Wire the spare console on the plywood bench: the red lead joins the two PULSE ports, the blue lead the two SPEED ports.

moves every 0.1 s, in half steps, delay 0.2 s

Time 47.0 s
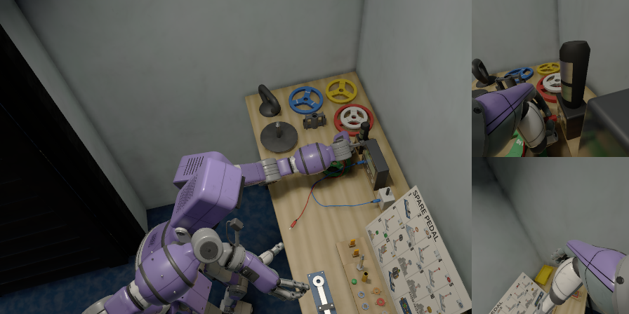C556 R494775353569562538542507410096t515488623i521606624m504606625r487607622e387763321 L565918533542590511524500403000t518465606i519444608m507456564r490457557e477883487

L508500500r500500499
L508500500500498500500
L513500502500498500500
L515500502500498500500
L517500501500498500500
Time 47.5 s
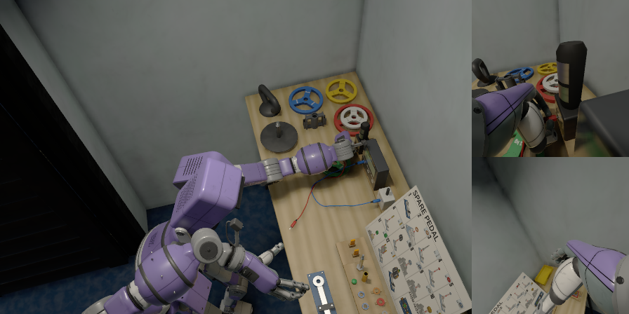C556 R493775353569562538542507410096t515488623i521606624m504606625r487607622e387763321 L566918533542590512527500404000t516465606i519444608m507455563r490457556e479881486

L518500502500498500500
L520500504501498499500
L515498502
L518498502
hold
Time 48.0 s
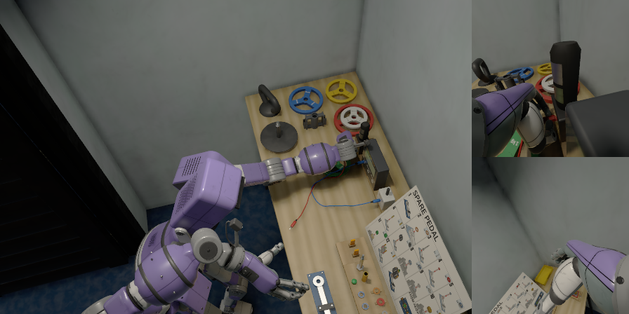C556 R493775352569562538542507410096t515488623i521606624m504606625r487607622e387763321 L567919533541590513528501404000t516464606i519444608m507455563r490457556e481880485

hold
L513498502
L507498502
L506498500
hold
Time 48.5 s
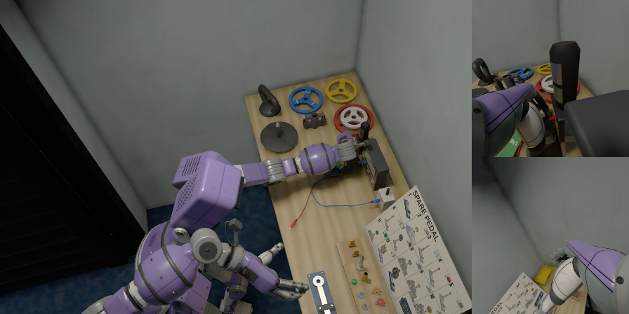C556 R493775353569562538542507410096t515488623i521606624m504606625r487607622e387763321 L568919533542590513528501404000t515464606i519444608m507455563r490457556e482880485

hold
L501498499
L496498498
L496498498
Lt504477484
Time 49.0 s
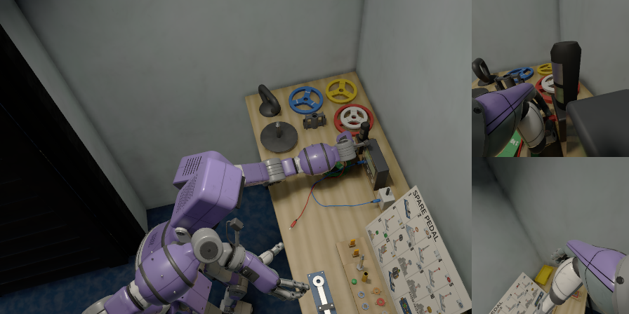C556 R494775353569562537542507410096t515488623i521606624m504606625r487607622e387763321 L567919533542590513528501404000t516464606i519444608m507455563r490457556e480881485

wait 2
Lt502487493i503513493
Lt501500500i500501500
Lt500501500i500499500
Lt500502500i500498500
L499500499t500502499i500498499
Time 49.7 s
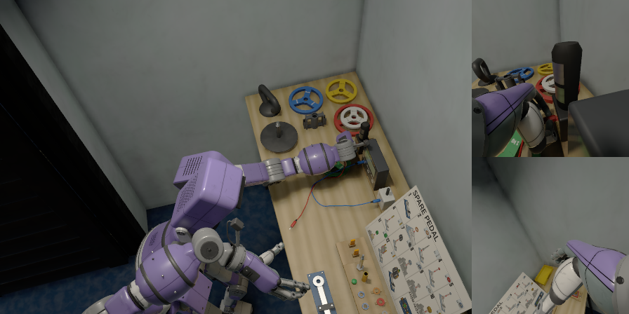C556 R494775353569562538542507410096t515488623i521606624m504606625r487607622e387763321 L567918533542590513528501404001t517465607i518443609m507455563r490457556e480881485

Lt500503500i500498499
Lt500508501i499491499m500501504r500502504
Lt501506501m500500506r500501505
Lt500503500i499494500m500500506r500501505
Lm500500506r500501505
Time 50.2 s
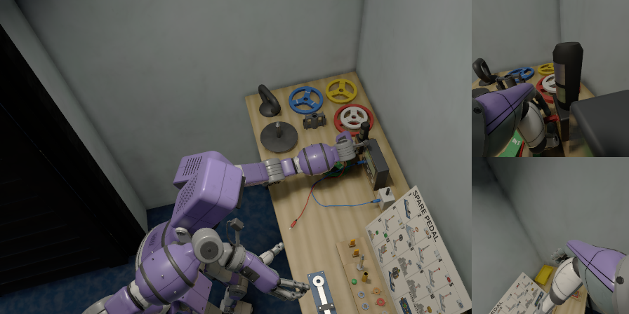C556 R494775353569562538542507410096t515488623i521606624m504606625r487607622e387763321 L567918533542590513528501404013t517473607i518434608m507456567r490458559e480881485

Lt500500499m500501505r500501505
L500498500r500501504
L493486498500500497500
L479468497502500493500m500500501
L465462488502506487500e445528525
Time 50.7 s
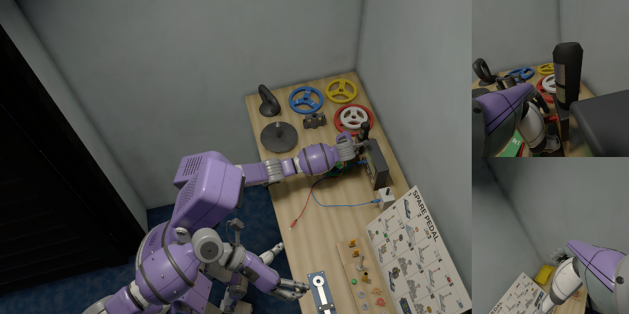C556 R494775353569562538542507410096t515488623i521606624m504606625r487607622e387763321 L567918533542590513528501404013t517473606i517433608m507457573r490459565e480881485

L459468478501520486500
L458480471499530490500
L462492467499536493500
L468502464497538494500
L469506466497538494500
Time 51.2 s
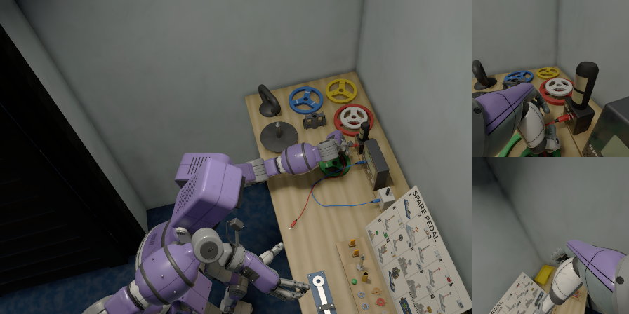C556 R494775353569562538543507410096t515488623i521606624m504606625r487607622e387763321 L557910527553585506512499401014t517473606i517433608m507457574r490460566e464888491

L471506467497538494500
L471506467497538494500
L471506464497538494500
L471506464497538494500e438492523
L471506467497538494500e440486526
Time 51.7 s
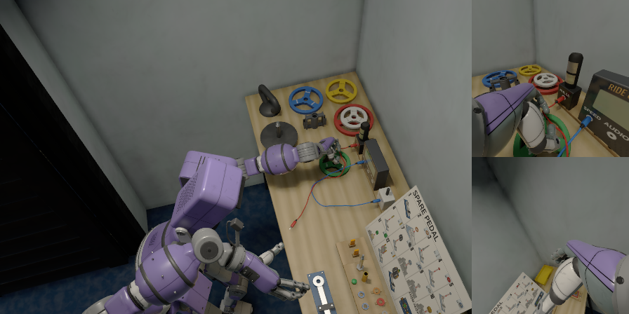C556 R494775353569562538542507410096t515488623i521606624m504606625r487607622e387763321 L548911516555582483473498404014t517473606i517433608m507457574r490460566e442892497

L471506467497538494500e443482524
L472504466497538494500
L473504467496536496500
L472508466496536496500
L472506466497538494500
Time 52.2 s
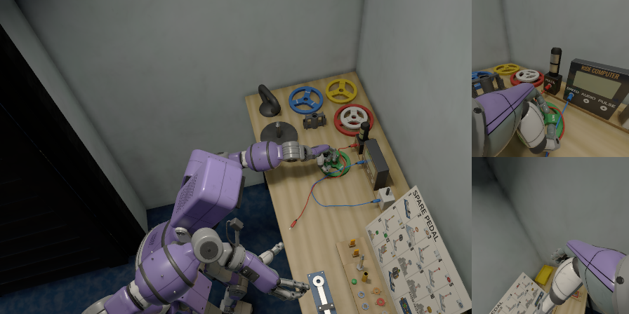C556 R494775353569562538542507410096t515488623i521606624m504606625r487607622e386763321 L541912507550579465444499417014t517473606i517433608m507457574r490460566e429888502

L472506466497538494500
L473506467496538496500
L473506467495538497500
L473506467493538498500
L474506465494538500500
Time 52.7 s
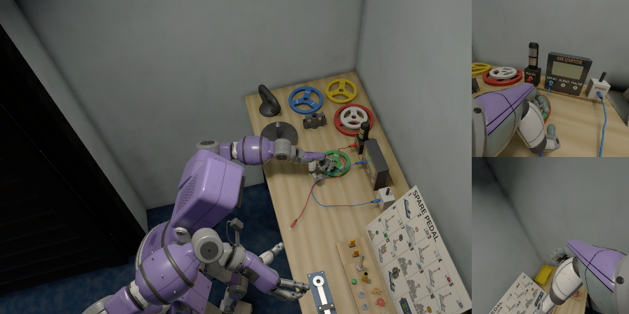C556 R494775353569562538542507410096t515488623i521606624m504606625r487607622e387763321 L533914496538576447419500442014t517473606i517433608m507457574r490460566e420879510

L474506465494538500500
L475506466493536501500
L474506465493538501500
L474506465493538501500
L475504463492538500500
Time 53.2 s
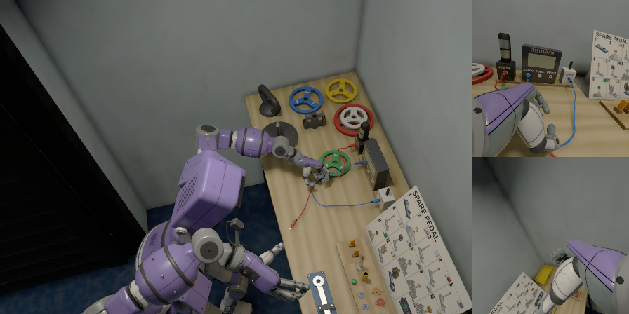C556 R494775353569562538542507410096t515488623i521606624m504606625r487607622e386763321 L525915487517572433404498473014t517473606i517433608m507457574r490460566e420866519

L477504462493538498500
L475504463494538500500
L475504463494538500500
L475506463493538501500
L475506463493538501500
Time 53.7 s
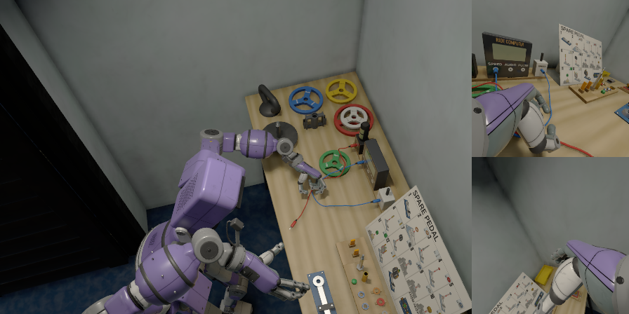C556 R494775353569562537542507410096t515488623i521606624m504606625r487607622e387763321 L517917476492568427400497509014t517473606i517433608m507457574r490460566e424870517

L475504463494538500500
L477504462496536501500
L478506463496536501500
L478506466494534500500
L482504473494526500500
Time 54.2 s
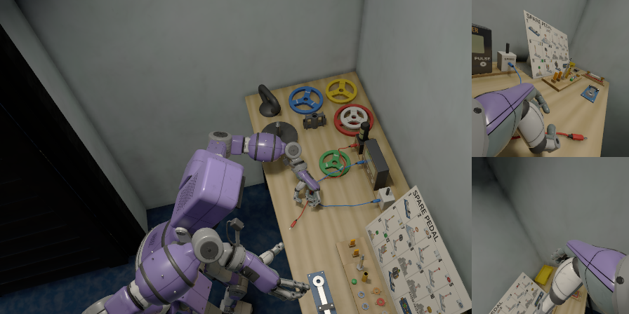C556 R494775353569562537542507410096t515488623i521606624m504606625r487607622e387763321 L510918466466564431410498543014t517473606i517433608m507457574r490460566e432873516

L488502484497516500500
L495500494
L499500499
hold
hold
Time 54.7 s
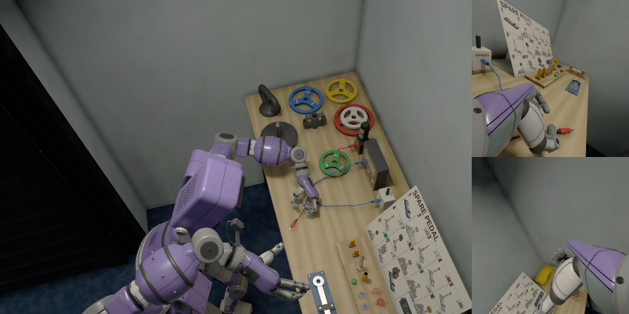C556 R494775353569562537542507410096t515488623i521606624m504606625r487607622e387763321 L506918461455562436418500557014t517473606i517433608m507457574r490460566e437875514

hold
L495504494507502496500
L489508485513502491500
L485510481519500485500e479482513
L483512478524500484500
L481512476525500483500
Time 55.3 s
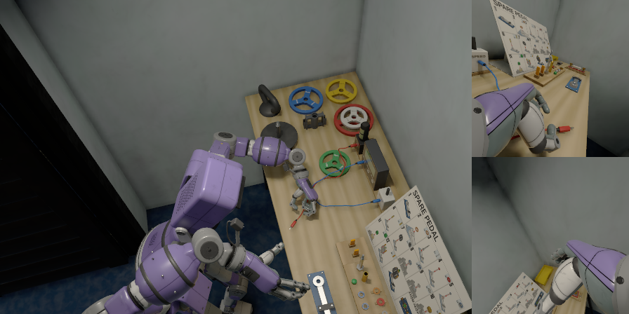C556 R494775353569562538542507410096t515488623i521606624m504606625r487607622e386763321 L504921459459570442418500558014t517473606i517433608m507457574r490460566e435873516

L483512478522500483500
L485510481521500484500
L487512482518500487500
L487518482515500489500
L489522485509500492500
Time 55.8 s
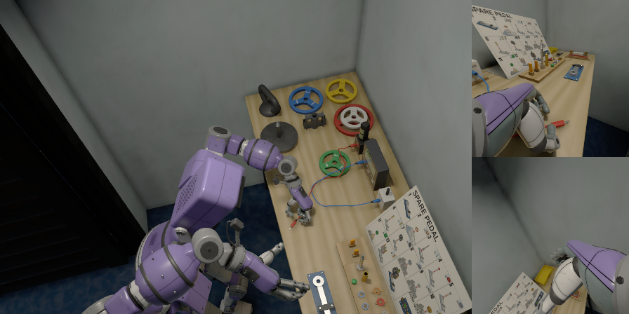C556 R494775353569562538542507410096t515488623i521606624m504606625r487607622e386763321 L500924454469585457418500558014t517473606i517433608m507457574r490460566e431869518

L492522491504500496500
L495522494
hold
L500504500
hold
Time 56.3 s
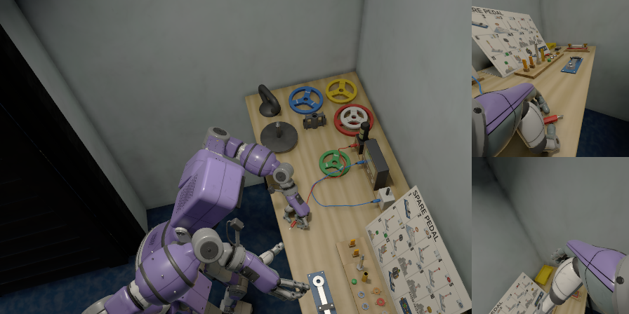C556 R494775353569562537542507410096t515488623i521606624m504606625r487607622e386763321 L498930451473589463418500558013t517473606i517433608m507457574r490460566e429870518

Lt500500501
hold
hold
Lt500496500i500504500
Lt500495500i501505500
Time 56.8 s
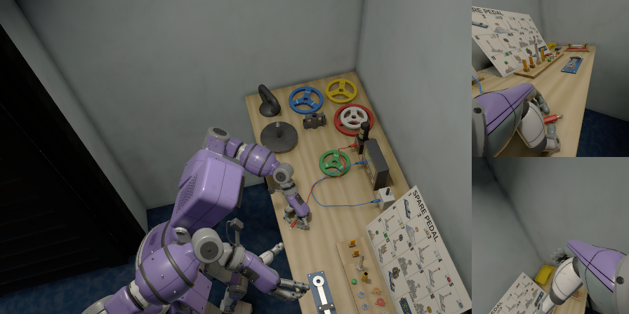C556 R494775353569562538542507410096t515488623i521606624m504606625r487607622e386763321 L498930451473589463418500558013t518473606i517433608m507457574r490460566e429870518

hold
Li501505500
Li500505500
Lt499498500i500505500
Lt499497500i500505500
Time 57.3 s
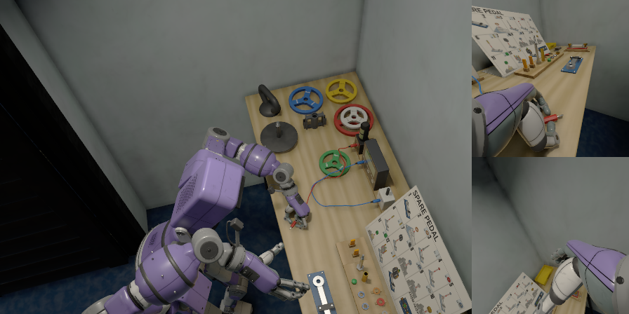C556 R494775353569562538542507410096t515488623i521606624m504606625r487607622e386763321 L498930451473589463418500558005t518468606i518439608m507457574r490460566e429870518

Lt500497500i501505500
Lt500500499i500501500
Lt500497498i501503498m500500498r500500499
Lt500493496i501506495m500500497r500500497
Lt500492497i501507496m500500497
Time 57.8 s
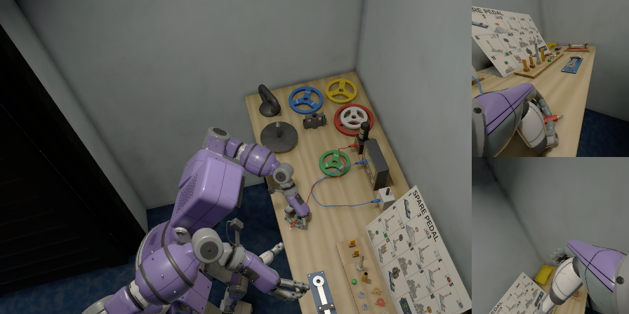C556 R494775353569562538542507410096t515488623i521606624m504606625r487607622e386763321 L498930451473589463418500558002t518467606i519443608m507457574r490460566e429870518

L500496500t500495498i501506498m500500497r500500497
L503482500500498500500t500497499i501504499m500500497r500500497
L508474503500492500500m500500497
L516478509500482500500m500500497r500500497
L525486516500474500500m500500497r500499497
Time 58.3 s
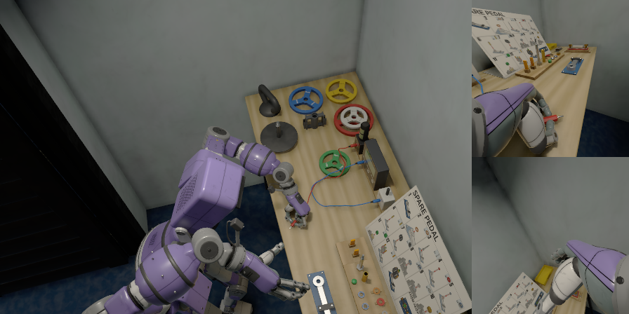C556 R494775353569562538542507410096t515488623i521606624m504606625r487607622e386763321 L499927452474589462417500556001t518466606i519444608m507457569r490459561e428869518

L530492519500466500500
L533496519500462500500m500499498r500499498
L537498520500462500500
L536498519501464499500
L536496519503462500500
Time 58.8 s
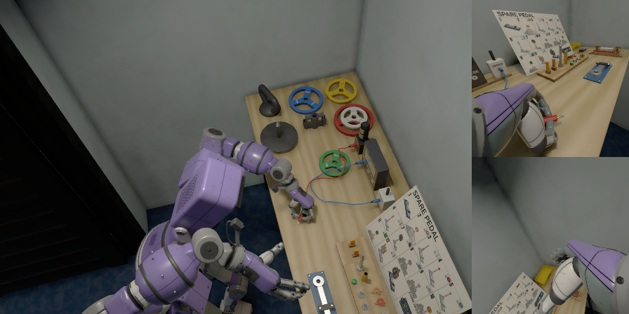C556 R494775353569562538542507410096t515488623i521606624m504606625r487607622e386763321 L508924456487589456404500528001t518466606i519444608m507456565r490458557e425871517

L536496519501462501500m500499499r500499499
L536496519500462500500
L536496519501460499500
L533496519501462499500t500496498i500505497m500500499
L534498518500462500500t501495498i501506497
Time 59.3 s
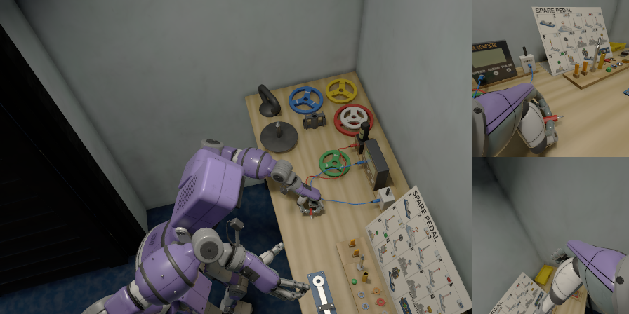C556 R494775353569562537542507410096t515488623i521606624m504606625r487607622e386763321 L518923462503589455400499491002t518466606i519444608m507455564r490457556e422881509

L536498519501462501500t501496498i501504498
L534496518503462500500
L537496518501462499500t500495497i500505497
L536496516501462499500t500494497i500506497
L534498518501462501500t500495498
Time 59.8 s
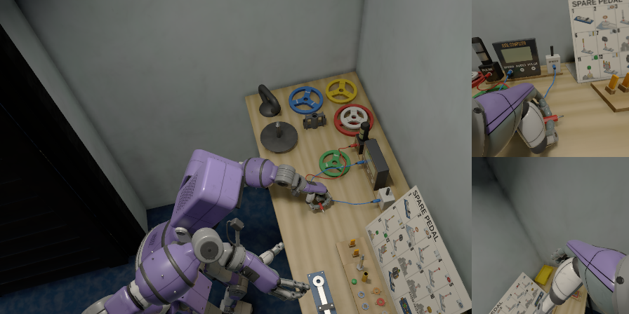C556 R494775353569562537542507410096t515488623i521606624m504606625r487607622e386763321 L528923466517589458408499460002t518466606i519444608m507455563r490457556e424890499

L534498518501462501500i501506497
L536496516501462501500i501505497
L537496518501462499500t500494497i501506497
L537496518501462499500t501493496i502507496
L536496516501462501500t501492496i502508496
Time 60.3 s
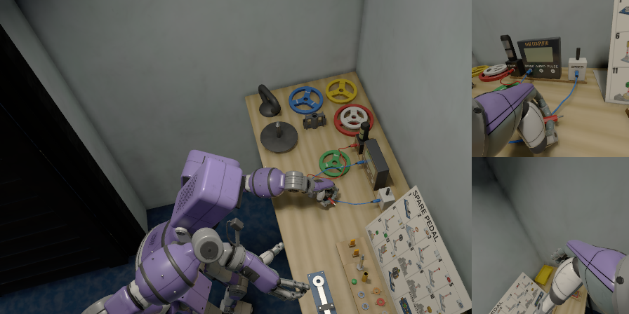C556 R494775353569562537542507410096t515488623i521606624m504606625r487607622e386763321 L539921472532589469431499428001t518466606i519444608m507455563r490457556e435900484

L536496516501462501500i502509495
L536498516501462501500i501508495
L536498516501462501500
L537496515501462499500e557498465
L537496518501462499500m500500499e558494469
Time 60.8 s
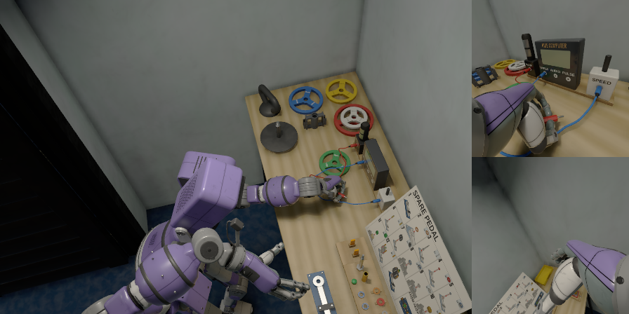C556 R494775353569562537542507410096t515488623i521606624m504606625r487607622e386763321 L549921477540590482461499408001t518465606i520444608m507455563r490457556e449903471

L537496518501462501500t501495497i500505497r500499499e561490467
L539496516501462501500t500497498i499504498e563484465
L537496515500462500500e563478468
L535496515500464500500t500496498
L532496515501468501500t500497499
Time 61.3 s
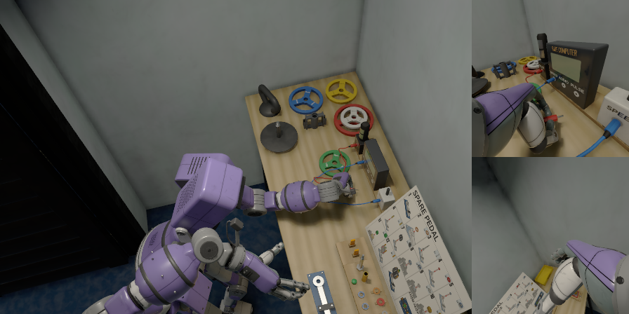C556 R494775353569562537542507410096t515488623i521606624m504606625r487607622e387764321 L560920482543590498496499400001t518465606i519443608m507455562r490456555e466899462

L526498511501474501500i501504498m500500501r500501501
L522498510501478499500
L518498508501482499500
L512498505500488500500
L505498503500494500500
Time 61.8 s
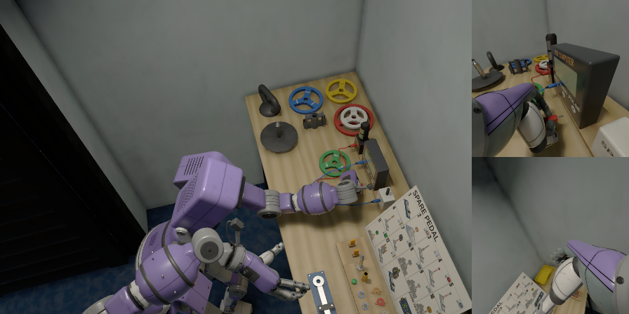C556 R494775353569562537542507410096t515488623i521606624m504606625r487607622e387763321 L567919486542590509521500402002t518466606i519444608m507455563r490457556e478893457

hold
L500500500
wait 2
L507500502500498500500
L512498505500496500500
L515498505
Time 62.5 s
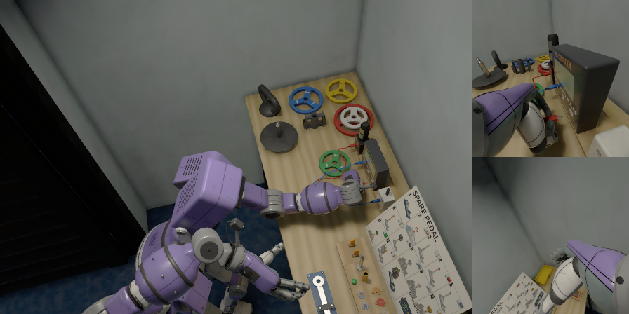C556 R494775353569562538542507410096t515488623i521606624m504606625r487607622e387763321 L568919486542590510523500403002t518466606i519444608m507455563r490457556e480891457

L512500505
L511500503
L511500501
L511500501
L510498502
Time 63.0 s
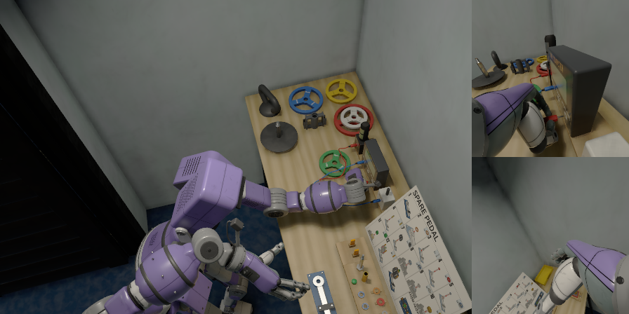C556 R494775353569562538542507410096t515488623i521606624m504606625r487607622e387763321 L571919488542590511525500403002t518466606i519444608m507455563r490457556e482889457

hold
L503500500t501496498
Lt501495497i501505497
Lt501494497i501506497
Lt502491496i502509496
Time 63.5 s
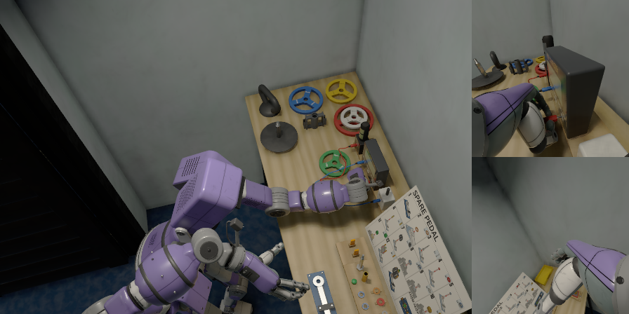C556 R494775353569562538542507410096t515488623i521606624m504606625r487607622e387763321 L573919488542590511525500403001t517466606i519443608m507455563r490457556e484888456

L503500500t503485491i503515491m500500501r500500501
L506502500500498500500t504477485i504521484
L508500500i504521484
L507500502500498500500t504476484i505522484m500500499r500500499
L508500503500496500500
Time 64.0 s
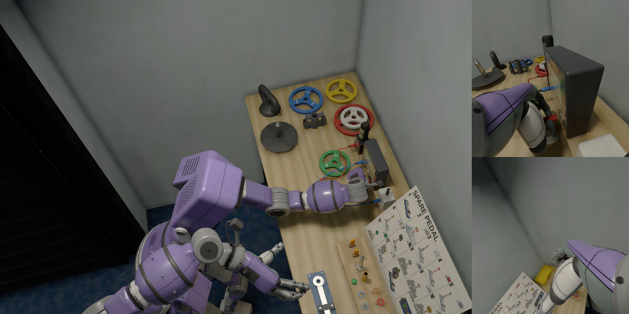C556 R494775353569562538542507410096t515488623i521606624m504606625r487607622e387763321 L573919488542590511525500403001t517465606i519444608m507455564r490457557e484887456

L510500502
L510500502500498500500
L511500503500498500500
L514500504
L517500504500498500500
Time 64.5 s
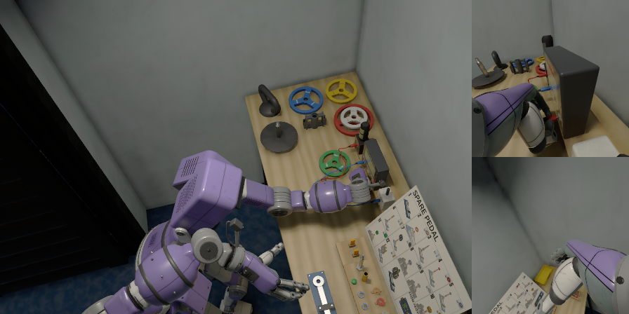C556 R493775352569562538542507410096t515488623i521606624m504606625r487607622e387763321 L574919488541590512528500404000t516465606i519444608m507455563r490457556e487885456

L518498505499498499500
L518500505499498499500
L517500504500498500500
hold
L518500505
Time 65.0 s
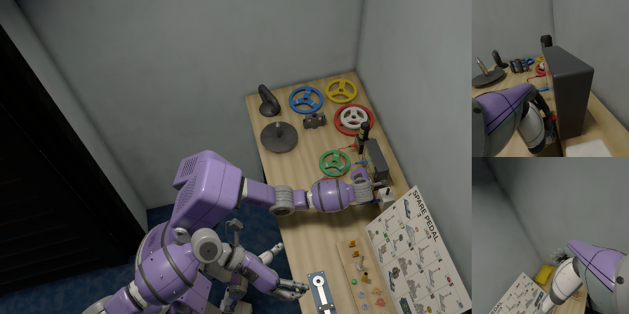C556 R493775352569562538542507410096t515488623i521606624m504606625r487607622e387763321 L576919488541590512530500404000t515464606i519444608m507455563r490457556e489884455

hold
L511500503
L504498502
hold
hold
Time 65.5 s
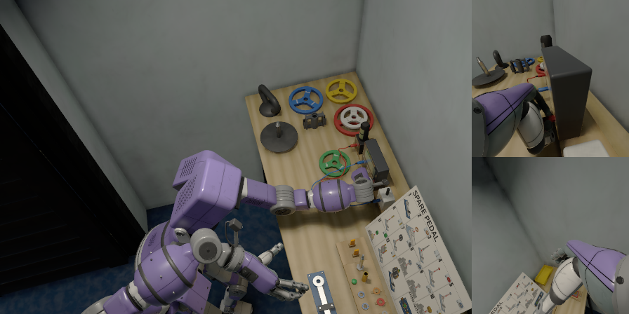C556 R493775352569562538542507410096t515488623i521606624m504606625r487607622e387763321 L576919488541590513530500405000t513464605i519444608m507455563r490457556e489883455

hold
L500498500
L494498500
L494500500
hold
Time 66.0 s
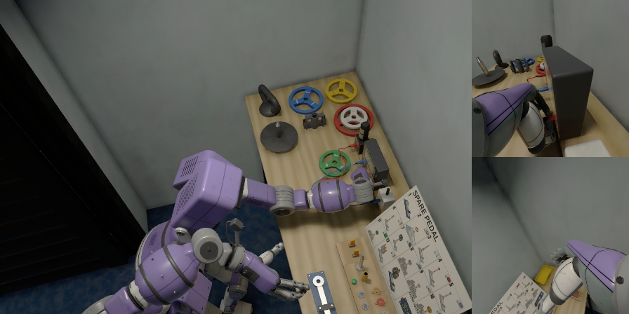C556 R494775353569562537542507410096t515488623i521606624m504606625r487607622e387763321 L576919488541590513530500405000t515464606i519444608m507455563r490457556e489884455

hold
L497498500t502487493i502512493
Lt499500500i500501500
Lt500501500i500499500
Lt500502499i498499499
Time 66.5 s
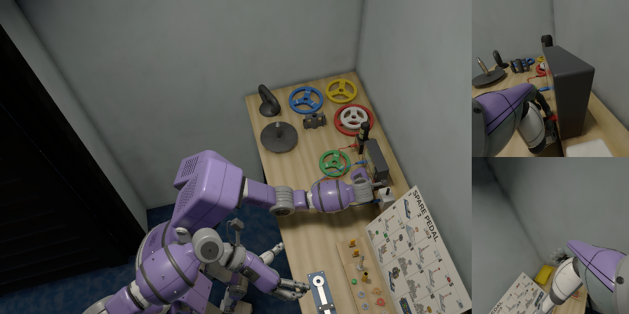C556 R494775353569562538542507410096t515488623i521606624m504606625r487607622e387763321 L575919488541590513530500405000t516465606i520444609m507455563r490457556e488884455

Lt500502499i499498499
Lt500503499i499498499
Lt500508501i498490499m500501504r500501504
Lt500512501i498486499m500501506r500501505
Lt500513502i498484500m500500506r500501505
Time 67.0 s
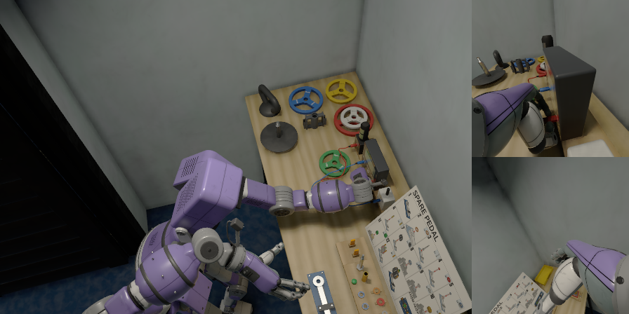C556 R494775353569562538542507410096t515488623i521606624m504606625r487607622e387763321 L575919488541590513530500405006t515469606i518441608m507455563r490457556e488884455

Lt500512502i498487501m499500506r500501505
Lt500507501m499500505r500501505
Lm500501504r500501504
Li500499501
hold
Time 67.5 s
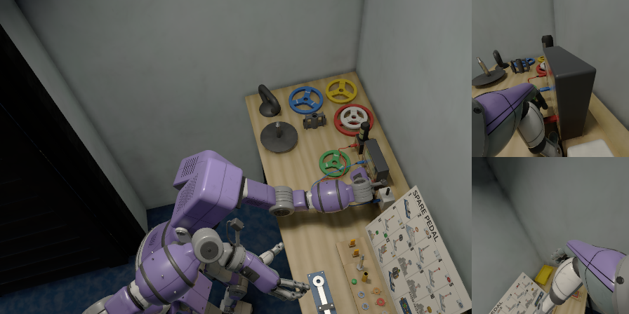C556 R494775353569562538542507410096t515488623i521606624m504606625r487607622e387763321 L575919488541590513530500405032t515486608i516421608m506456573r490460565e488884455

hold
L500498500
L493488498500500497500
L482470498503500492500
L465456497504502486500
L448444498504508480500
L437444505505516479500
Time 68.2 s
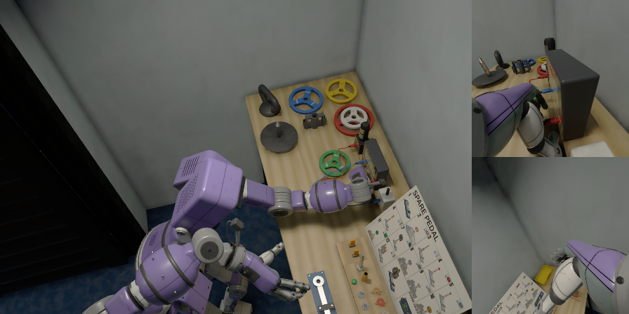C556 R494775353569562538542507410096t515488623i521606624m504606625r487607622e387763321 L574915488544589513530500405032t515486608i516420609m507457574r490460566e486886455

L434450510506522476500e416548538
L434454513506524476500e413542543
L434454513503524476500e411534542
L436456512501524477500
L438458512501524477500
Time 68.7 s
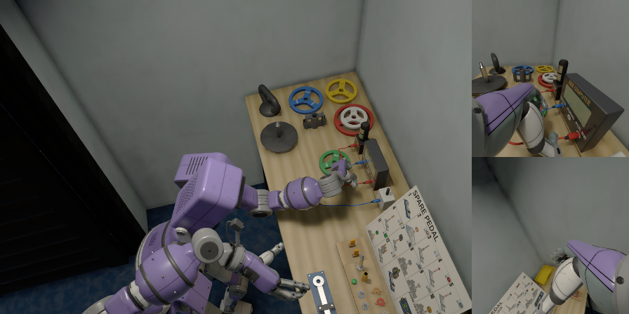C556 R494775353569562538543507410096t515488623i521606624m504606625r487607622e387764321 L556899489565576507512499401032t515486608i516420609m507457574r490460566e460901465

L446464511501522480500
L457470509501516483500
L471478507501510489500
L489492502
hold
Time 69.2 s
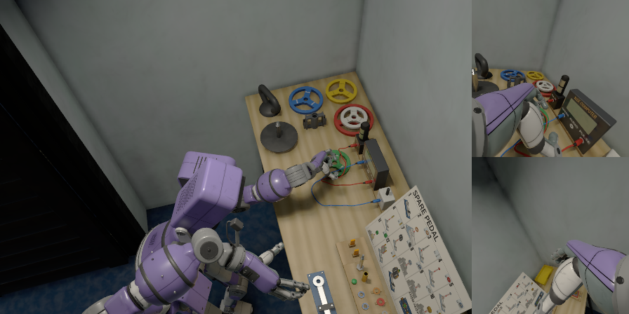C556 R494775353569562538543507410096t515488623i521606624m504606625r487607622e387763321 L543889492577563495494500400032t515486608i516420609m507457574r490460566e443904471

hold
hold
hold
hold
hold
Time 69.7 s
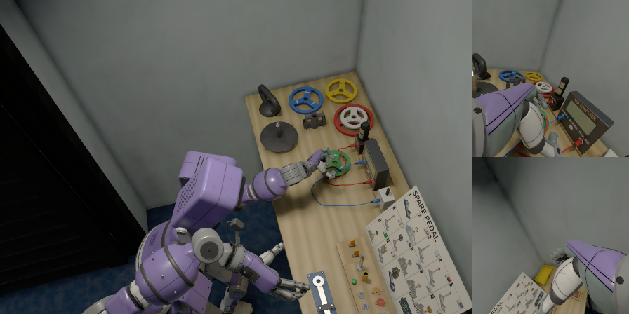C556 R494775353569562538542507410096t515488623i521606624m504606625r487607622e387763321 L541888492578562494492500400032t515486608i516420609m507457574r490460566e441904472

hold
hold
hold
hold
hold
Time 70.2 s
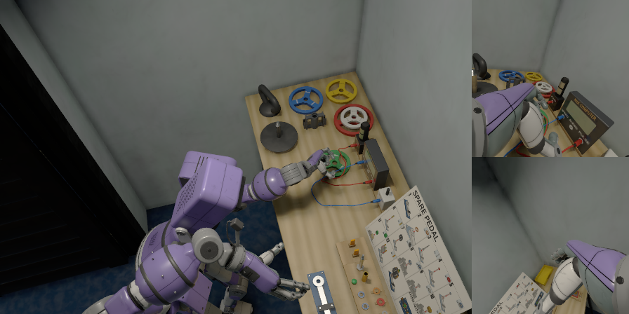C556 R494775353569562538542507410096t515488623i521606624m504606625r487607622e387763321 L542888492578562494492500400032t515486608i516420609m507457574r490460566e441904472

done
